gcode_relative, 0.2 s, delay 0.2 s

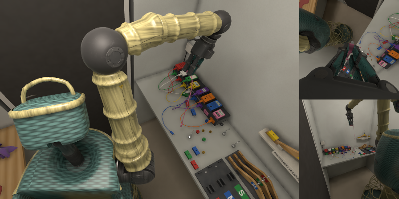R 449 -444 582, -17 30 -94, 59 -74 -34, 13. Base. Camera -158 -211 1180, 58 -6 -81, -2 -100 6

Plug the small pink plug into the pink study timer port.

G91 G1 X0.0 Y0.0 Z0.0 A0.0 B0.0 C0.0 S0.1
